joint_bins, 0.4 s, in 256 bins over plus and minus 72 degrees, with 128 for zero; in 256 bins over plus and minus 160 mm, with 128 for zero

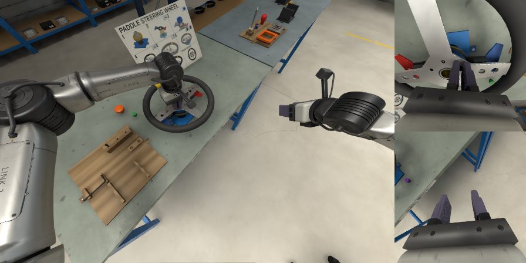R joints 99 74 -96 126 -115 61 47, 507 -329 183, 63 13 -76, 20 -98 0, 44. L joints 96 23 -101 85 -84 83 -87, 580 89 116, 0 0 -100, -54 84 0, 9. Torso joints 293. Base. Head 0 63. Camera 223 0 564, 45 0 -89, 0 -100 0

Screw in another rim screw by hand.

128 128 128 128 128 128 128 119 126 128 130 128 126 129 39 0 128 128 128 128 128 128
